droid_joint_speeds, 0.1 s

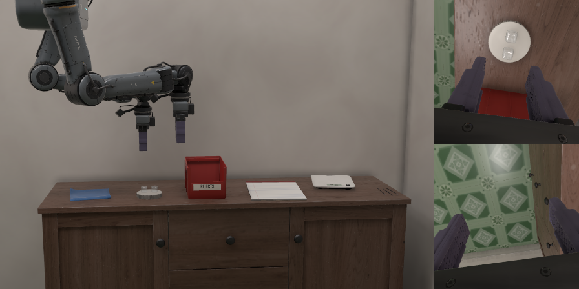R joints 8 -6 -38 90 1 -99 38, 391 33 1075, 0 0 -100, 0 100 0, 94. L joints -27 -7 13 113 3 -85 -18, 259 307 999, -1 0 -100, 0 100 0, 48. Torso joints 743. Base. Camera 319 -1968 1380, 10 98 -16, 100 -10 0

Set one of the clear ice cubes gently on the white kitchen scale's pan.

[0.00, 0.00, 0.00, 0.00, 0.00, 0.00, 0.00, 0.00, 0.20, -0.03, 0.18, -0.72, -0.09, 0.53, -0.08, 0.48, 0.000, 0.000, 0.000, 0.00]
